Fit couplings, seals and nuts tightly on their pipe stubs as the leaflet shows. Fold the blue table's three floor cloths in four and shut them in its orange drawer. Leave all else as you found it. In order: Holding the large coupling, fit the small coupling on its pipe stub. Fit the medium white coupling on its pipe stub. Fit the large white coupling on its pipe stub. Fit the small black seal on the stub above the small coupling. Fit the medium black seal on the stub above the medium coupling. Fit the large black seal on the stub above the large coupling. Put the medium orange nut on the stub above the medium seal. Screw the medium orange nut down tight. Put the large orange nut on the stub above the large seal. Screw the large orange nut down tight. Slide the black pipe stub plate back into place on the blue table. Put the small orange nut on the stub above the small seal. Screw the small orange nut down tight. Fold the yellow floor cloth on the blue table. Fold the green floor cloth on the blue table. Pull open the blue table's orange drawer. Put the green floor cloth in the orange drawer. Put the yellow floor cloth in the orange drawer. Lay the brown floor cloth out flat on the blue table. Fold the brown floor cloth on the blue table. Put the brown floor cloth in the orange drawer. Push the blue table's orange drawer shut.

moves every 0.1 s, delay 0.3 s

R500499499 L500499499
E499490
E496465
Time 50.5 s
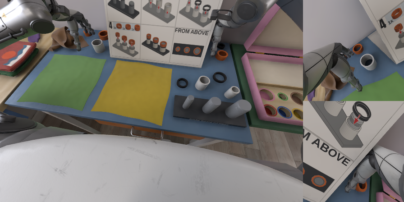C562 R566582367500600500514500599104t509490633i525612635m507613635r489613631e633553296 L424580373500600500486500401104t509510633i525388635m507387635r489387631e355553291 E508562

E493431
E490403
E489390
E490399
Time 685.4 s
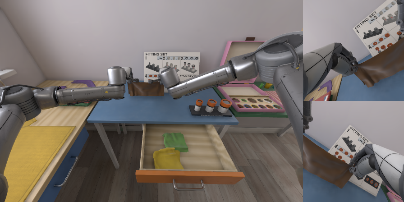C538 R516588414500588547500453588000t518545633i526558635m506558634r488547560e588522325 L465586414500588547499547412000t518455633i525440635m507441634r489454561e390556319 E500538

Rt500508497 Lt500492497e506462501
Rt500508497 Lt500492497e508465501
Rt500508497 Lt500492497e510467501
Rt500508497 L500498499t500492497e510473501
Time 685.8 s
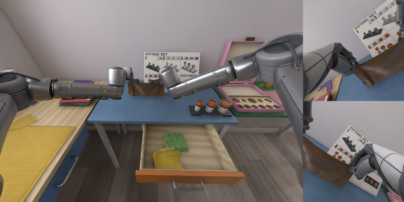C538 R516588414500588547500453588000t518545633i526558635m506558634r488547560e588522325 L465586414500588547499547412000t518456633i525440635m507441634r489454561e390544319 E500538

Rt500508497 Lt500492497e507486501
Rt500508498 Lt500492497
Rt500508498 Lt500492497
Rt500508497 Lt500492497
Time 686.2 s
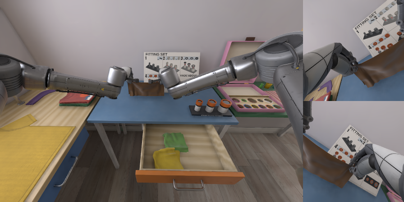C538 R516588414500588547500453588000t518545633i526558635m506558634r488547560e588522325 L465586414500588547500547412000t518456633i525440635m507441634r489454561e393530319 E500538

Rt500508497 Lt500492497
Rt500508497 Lt500492497
Rt500508497 Lt500492497
Rt500508497 Lt500492497
Rt500508497 Lt500492497
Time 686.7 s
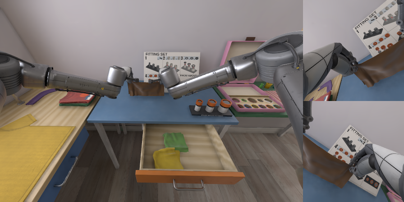C538 R516588414500588547500453588000t518545633i526559635m506558634r488547560e588522325 L465586414500588547500547412000t518456633i525440635m507441634r489454561e394529319 E500538

Rt500508497 Lt500492497
R500500499501500500500t500508497 L500501498501500500500t500492497
R500506497503500500500t500508497 L500506496503500500500t500492497
R500512495505500500500t500508497 L500512494504500500500t500492497
R500516494505500500500t500508497 L500515494505500500500t500492497
R500514493505500500500t500508497 L500514493505500500500t500492497
R500512490t500508497 L500511489504500500500t500492497
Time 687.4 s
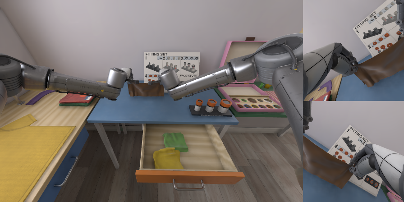C538 R516589414501587549500451587000t518545633i526559635m506558634r488547560e588523326 L465588414500587549499549413000t518456633i525440635m507441634r489454561e393531319 E500538

R500509487502500500500t500508497e501506501 L501508486t500492497
R501506484t500508497e502503500 L501506484t500492497
R500505483t500508497e502503500 L500505483t500492497
R501505483t500508497e502503500 L499504483t500492497
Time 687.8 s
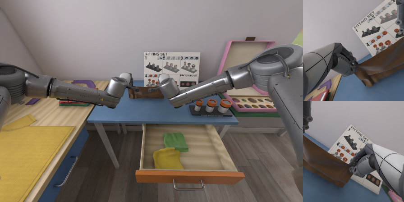C538 R516595410501584554500446584000t518545633i526558635m506558634r488547560e589530326 L465593410500584554499554416000t518456633i525440635m507441634r489454561e391537319 E500538

R501505483t500508497e501503500 L500505483t500492497
R500506483t500508497e502504500 L500507483t500492497
R500507484t500508497e503505500 L500509483t500492497
R500509484t500508497e501507501 L500511483t500492497e498506500
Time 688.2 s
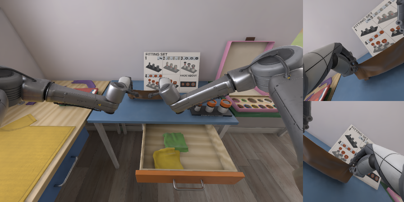C538 R516598404500584555501445584000t518545633i526558635m506558634r488547560e590530326 L465596404500584555500555416000t518456633i525440635m507441634r489454561e389539318 E500538

R500512483t500508497e501508501 L501513483t500492497e498507501
R500513482t500508497e500510502 L501513484t500492497e499509500
R500514482t500508497e500510502 L501514483t500492497e497510499
R500513483t500508497e500510502 L500514483t500492497e498511499
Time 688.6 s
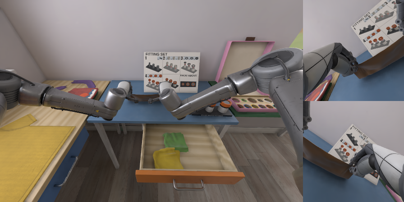C538 R516601397500584555501445584000t518545633i526558635m506558634r488547560e592532326 L465600397500584555499555416000t518456633i525440635m507441634r489454561e387541317 E500538

R500513483t500508497e500510502 L500514483t500492497e499512499
R500513483t500508497e500511502 L500514483t500492497e499512499
R500513483t500508497e499511502 L501514483t500492497e500510500
R500513482t500508497e499511502 L501514483t500492497e500510500
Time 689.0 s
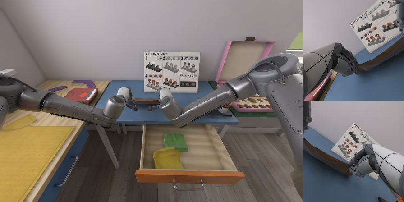C538 R516607390501584555501445584000t518545633i526558635m506558634r488547560e592535327 L465606390500584555499555416000t518455633i525440635m507441634r489454561e386544316 E500538

R500513482t500508497e499511502 L500514483t500492497e499510500
R500513483t500508497e498511502 L500514483t500492497
R500512485t500508497 L500513486t500492497
R501507491t500508497 L500507491t500492497
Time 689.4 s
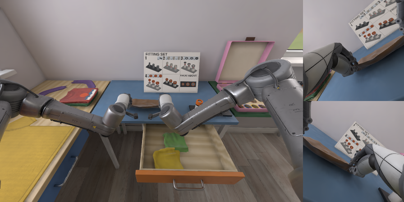C538 R516613383501584555500445584000t518545633i526558635m506558634r488547560e592540327 L465613383500584554500554416000t518455633i525440635m507441634r489454561e385549316 E500538

Rt500508497 Lt500492497
Rt500508497 L501499499t500492497
Rt500508497 Lt500492497
Rt500508497 Lt500492497
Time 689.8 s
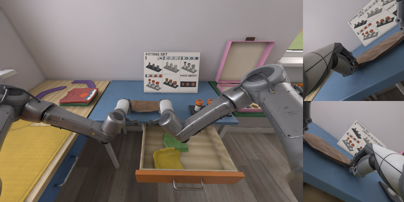C538 R516617379501584555501445584000t518545633i526558635m506558634r488547560e591544328 L465617379500584555499555416000t518455633i525440635m507441634r489454561e385552316 E500538

Rt500508497 L500499499t500492497
R500498499t500508497 Lt500492497
Rt500508497 Lt500492497
R500499499t500508497 Lt500492497
Rt500508497 Lt500492497
Rt500508497 Lt500492497
Rt500508497 Lt500492497
